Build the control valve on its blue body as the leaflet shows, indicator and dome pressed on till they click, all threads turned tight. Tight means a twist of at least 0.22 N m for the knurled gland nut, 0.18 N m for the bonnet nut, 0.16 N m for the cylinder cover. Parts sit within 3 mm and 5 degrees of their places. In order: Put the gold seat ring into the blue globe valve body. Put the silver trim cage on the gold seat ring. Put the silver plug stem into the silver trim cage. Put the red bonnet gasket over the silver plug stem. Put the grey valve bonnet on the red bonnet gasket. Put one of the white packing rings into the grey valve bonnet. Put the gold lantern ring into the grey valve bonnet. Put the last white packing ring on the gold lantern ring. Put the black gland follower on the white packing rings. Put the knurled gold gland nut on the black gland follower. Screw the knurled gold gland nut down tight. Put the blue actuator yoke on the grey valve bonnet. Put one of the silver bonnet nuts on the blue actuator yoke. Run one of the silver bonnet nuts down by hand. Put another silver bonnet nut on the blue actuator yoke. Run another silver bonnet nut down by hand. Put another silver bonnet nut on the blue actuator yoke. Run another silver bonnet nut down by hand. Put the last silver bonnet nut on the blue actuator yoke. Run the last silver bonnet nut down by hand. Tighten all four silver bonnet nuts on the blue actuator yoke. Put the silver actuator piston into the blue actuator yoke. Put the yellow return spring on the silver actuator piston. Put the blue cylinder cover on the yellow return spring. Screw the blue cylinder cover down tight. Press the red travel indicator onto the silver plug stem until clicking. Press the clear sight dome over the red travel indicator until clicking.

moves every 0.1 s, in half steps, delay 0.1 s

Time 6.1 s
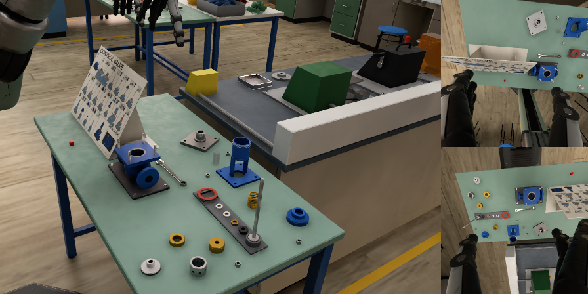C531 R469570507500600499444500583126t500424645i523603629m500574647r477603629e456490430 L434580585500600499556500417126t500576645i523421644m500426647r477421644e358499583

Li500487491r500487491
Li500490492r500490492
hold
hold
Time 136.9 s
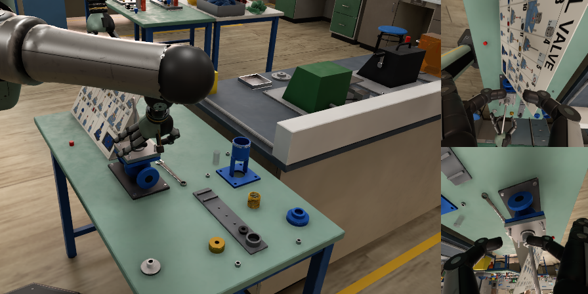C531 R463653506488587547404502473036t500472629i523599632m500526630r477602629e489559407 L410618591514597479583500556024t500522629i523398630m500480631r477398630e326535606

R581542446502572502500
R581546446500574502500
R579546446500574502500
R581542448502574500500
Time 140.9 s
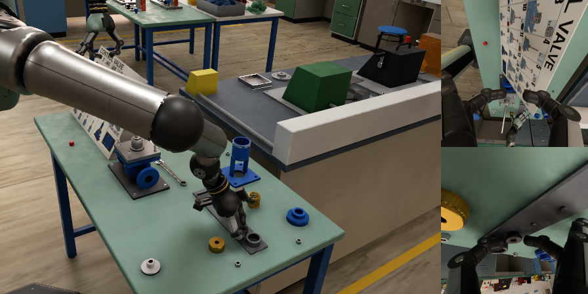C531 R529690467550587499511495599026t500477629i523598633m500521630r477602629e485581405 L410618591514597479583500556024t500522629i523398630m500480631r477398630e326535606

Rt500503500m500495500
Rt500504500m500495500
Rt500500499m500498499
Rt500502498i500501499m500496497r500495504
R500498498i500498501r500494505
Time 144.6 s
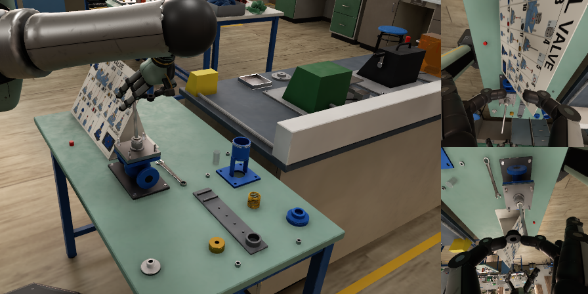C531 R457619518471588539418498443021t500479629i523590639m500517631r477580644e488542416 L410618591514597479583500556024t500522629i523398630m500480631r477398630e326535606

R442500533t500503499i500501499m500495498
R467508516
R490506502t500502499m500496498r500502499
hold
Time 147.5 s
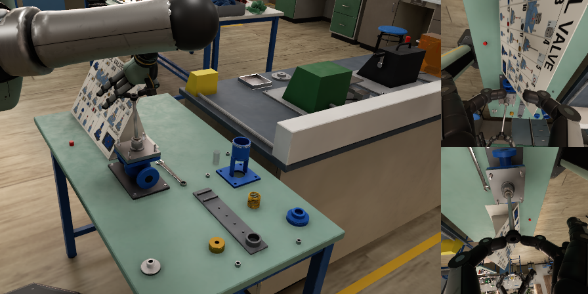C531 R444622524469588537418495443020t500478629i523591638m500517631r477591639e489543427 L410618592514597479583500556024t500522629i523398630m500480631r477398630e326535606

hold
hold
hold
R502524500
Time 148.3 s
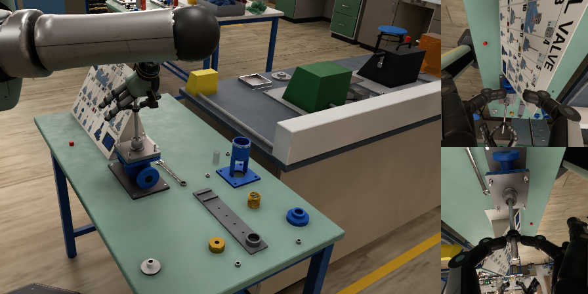C531 R445633525469588537418495442020t500478629i523591638m500517631r477591639e490548428 L410618592514597479583500556024t500522629i523398630m500480631r477398630e326535606

R500576496e503540512
R500568496
R500552496
R498532496
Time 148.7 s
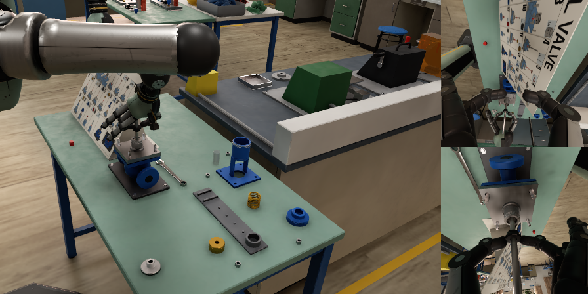C531 R445649525469587537418495442020t500478629i523591638m500517631r477591639e490556431 L410618592514597479583500556024t500522629i523398630m500480631r477398630e326535606

R500514496
R500504498
hold
hold
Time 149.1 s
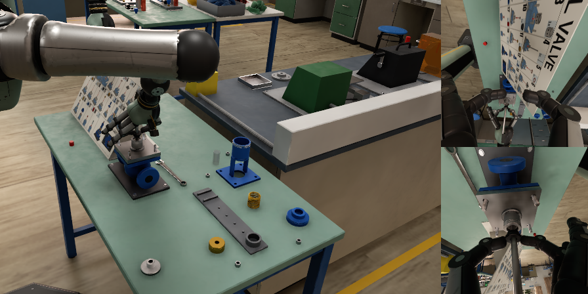C531 R445652525469587537418495443020t500478629i523591638m500517631r477591639e490560432 L410618592514597479583500556024t500522629i523398630m500480631r477398630e326535606

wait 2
R498500496
R498504496502500498500
R498508498
R500508498502500498500
R500508496
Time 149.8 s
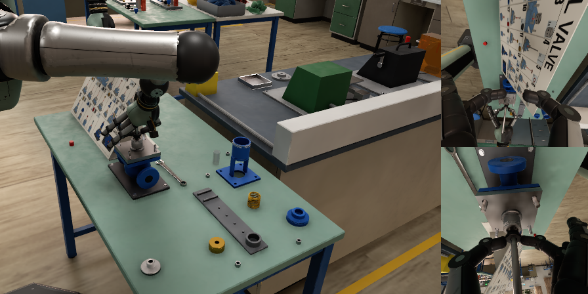C531 R445653525469587538418496443020t500478629i523591638m500517631r477591639e490560432 L410618592514597479583500556024t500522629i523398630m500480631r477398630e326535606

R500508496
R500506498
hold
hold
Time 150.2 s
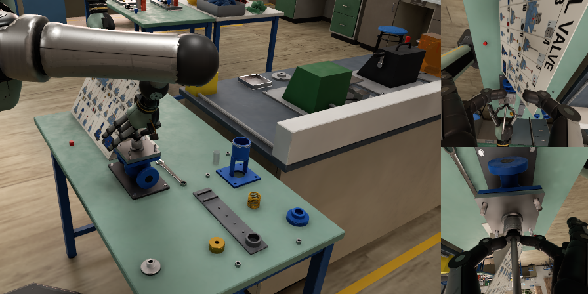C531 R445655525470587538418497443020t500478629i523591638m500517631r477591639e490562432 L410618592514597479583500556024t500522629i523398630m500480631r477398630e326535606

hold
hold
Rt500501500m500498499
Rt500501500m500499500
Rt500499500m500501500
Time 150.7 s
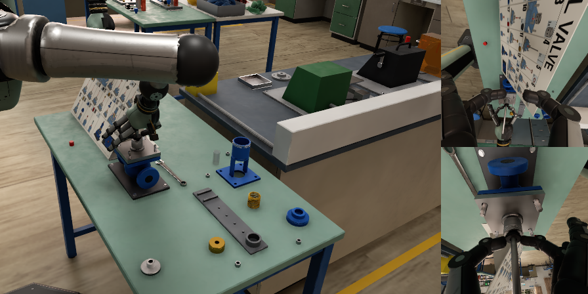C531 R445655525470587538418497443021t500478629i523591638m500516631r477591639e490562432 L410618592514597479583500556024t500522629i523398630m500480631r477398630e326535606

hold
Rt500498500m500502500
Rt500497500i500502499m500504500r500502499
Rt500494500i500506496m500507500r500506496
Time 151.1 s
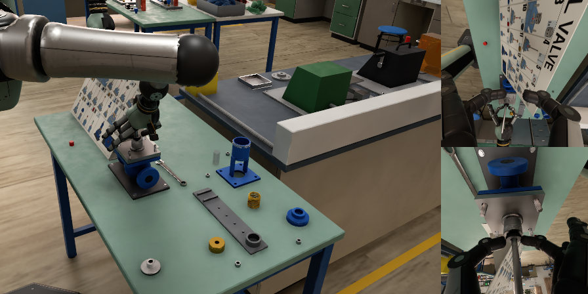C531 R445655525470587538418497443023t500477629i523591638m500518631r477591638e490562432 L410618592514597479583500556024t500522629i523398630m500480631r477398630e326535606

Rt500493500i500508494m500509500r500508494
Rt500495500i500508494
Rt500498500i500507495r500504496
Rr500504497
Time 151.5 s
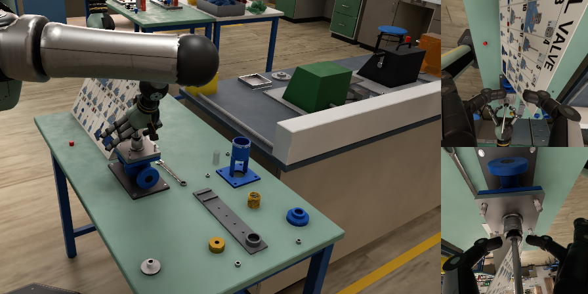C531 R445655525470587538418497443037t500471629i523599632m500526631r477598634e490562432 L410618592514597479583500556024t500522629i523398630m500480631r477398630e326535606

Ri500502498r500504496
Rr500506494
Rr500504496
Ri500501499
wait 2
Rt500498502m500502502
Rt500489511m500511510
Rt500471517m500529516r500504496
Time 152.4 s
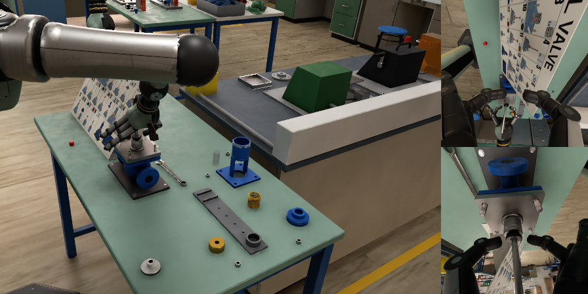C531 R445655525470587538418497443040t500471630i523602629m500528632r477598634e490562432 L410618592514597479583500556024t500522629i523398630m500480631r477398630e326535606

Rt500462515m500536514r500505496
Rt500464507m500531507
Rt500475500m500522500
Rr500503497
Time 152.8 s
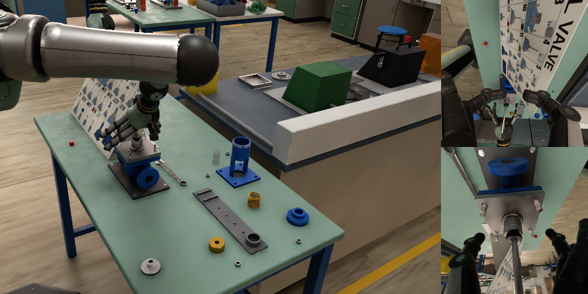C531 R445655525470587538418497443108t500437647i523602629m500563648r477599632e490562432 L410618592514597479583500556024t500522629i523398630m500480631r477398630e326535606

Rm500505499
Rr500502498
R507490484t500503500m500496500r500502498
R520476463t500507500m500493500
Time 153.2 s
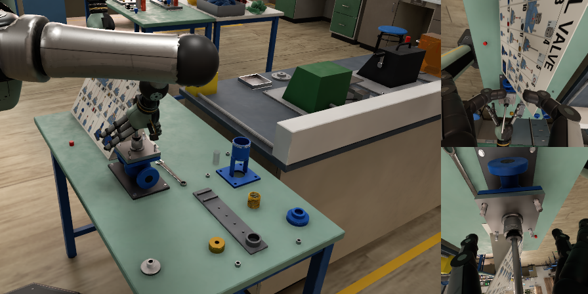C531 R445655525470587538418497443126t500424645i523602629m500574647r477600632e490562432 L410618592514597479583500556024t500522629i523398630m500480631r477398630e326535606

R533468445500502500500t500510500m500490500
R543472436500506500500t500510499m500490500
R551484428500510502500t500509499m500489500e492484416
R560502421500512502500t500508499m500489499
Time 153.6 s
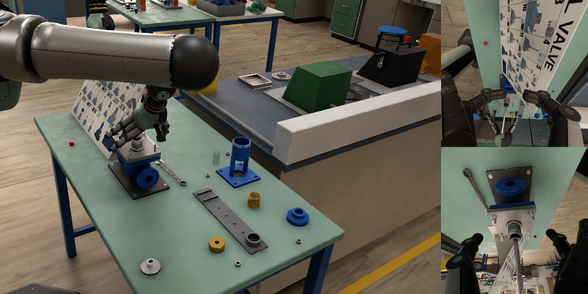C531 R454649513471587539416497445109t500435646i523602629m500562647r477600632e490558418 L410618591514597479583500556024t500522629i523398630m500480631r477398630e326535606

R564518421500516502500t500506500m500489500
R564530423500518502500t500506500m500489500
R564538425500518502500t500507500m500489500
R564542427500516502500t500508500m500488500e479516441
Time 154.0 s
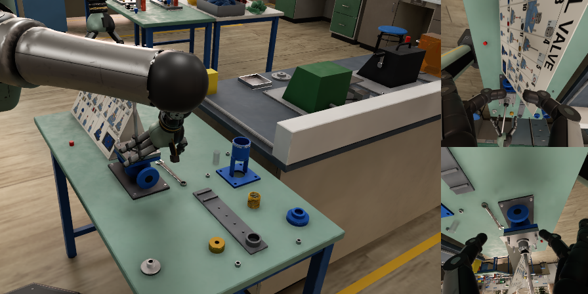C531 R468654497475587543410496456089t500442645i523602629m500549647r477600632e486559398 L410618591514597479583500556024t500522629i523398630m500480631r477398630e326535606

R561544429500516502500t500508500m500488500e480512451
R563544429500518502500t500509500m500495500e478514455
R564544427500518502500t500509500m500495500e476514457
R562542427502518500500t500509500e480512463
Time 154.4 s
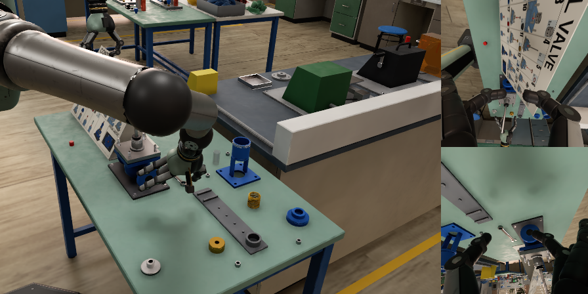C531 R483664481479586546406494468070t500451645i523602629m500538647r477600632e481563386 L410618591514597479583500556024t500522629i523398630m500480631r477398630e326535606

R562544425500518500500t500509500
R562540427500518502500t500499500
R559538429502518502500t500501499i500498502m500493499r500502498
R560538427500516500500t500501500i500501500m500499500r500503497
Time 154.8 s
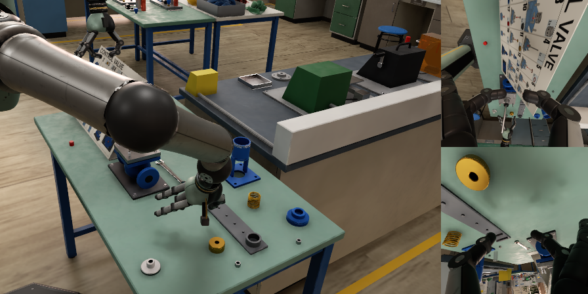C531 R497673465484586549402493481061t500457645i523602629m500536647r477600632e476565378 L410618591514597479583500556024t500522629i523398630m500480631r477398630e326535606

R553532434500514500500t500504499m500501500
R545524446500512500500t500505500
R532518461500510500500t500501500m500501500
R519512475500506500500t500503500i500499501m500494499r500502498
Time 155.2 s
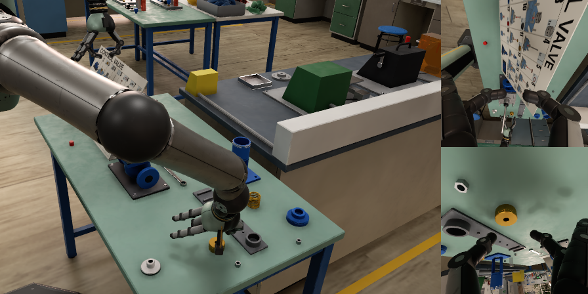C531 R509680452488585551401492491058t500460645i523602630m500535647r477599632e474568375 L410618591514597479583500556024t500522629i523398630m500480631r477398630e326535606

R509504486500504500500t500501500i500501499m500501500r500504497
Rt500502500r500503498
Rr500504496
Ri500502498r500502498
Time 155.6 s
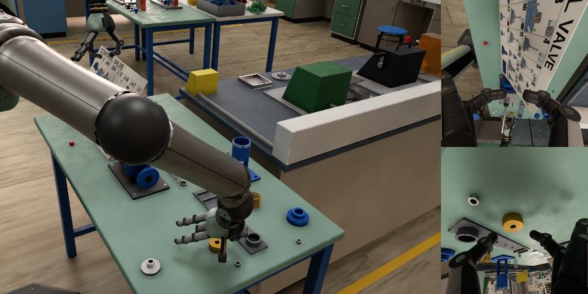C531 R511682450489585551401492493056t500461645i523601631m500535646r477601630e474568375 L410618591514597479583500556024t500522629i523398630m500480631r477398630e326535606

Rt500501500r500502498
Rr500504496
Rr500504497
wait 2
Rr500501499
